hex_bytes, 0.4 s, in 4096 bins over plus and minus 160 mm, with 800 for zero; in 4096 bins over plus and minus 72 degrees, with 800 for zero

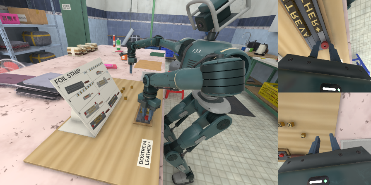R -50 361 1034, 0 100 0, -7 0 100, 32. L 68 426 522, 0 100 1, 72 1 -69, 31. Base. Camera 480, 3 48 88, 100 -6 0

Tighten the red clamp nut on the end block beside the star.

800800800800800800B547FB8017F780B801263B6D800800800
